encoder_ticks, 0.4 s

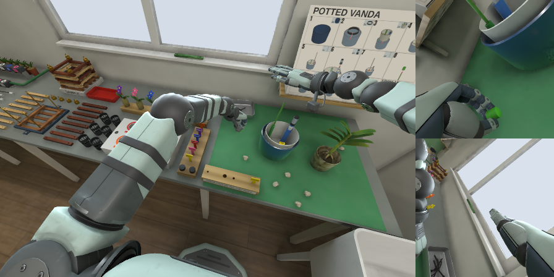R joints 124 26 31 72 -16 -22 -54, 681 -107 1087, 31 35 -89, 58 67 46, 25, tips 46 87 63, 23 122 80, 4 126 89, -15 121 82. L joints 105 -10 9 53 -9 -18 -20, 669 12 866, -1 1 -100, -81 59 1, 7, tips 12 -32 104, 20 -53 105, 7 -49 102, -9 -36 47. Torso joints 719. Base. Head 15 51. Camera 130 18 1445, 60 16 -78, 25 -97 0
3462,2346,2403,2868,1861,1803,1435,25,46,87,63,23,122,80,4,126,89,-15,121,82,3248,1934,2148,2654,1940,1840,1817,7,12,-32,104,20,-53,105,7,-49,102,-9,-36,47,719,0,0,2048,2214,2631

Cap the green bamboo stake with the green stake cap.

3461,2346,2403,2868,1861,1803,1435,25,46,87,63,23,122,80,4,130,85,-15,122,82,3241,1933,2147,2649,1941,1843,1816,0,15,-41,101,18,-44,102,7,-51,102,-9,-36,47,718,0,0,2048,2214,2631
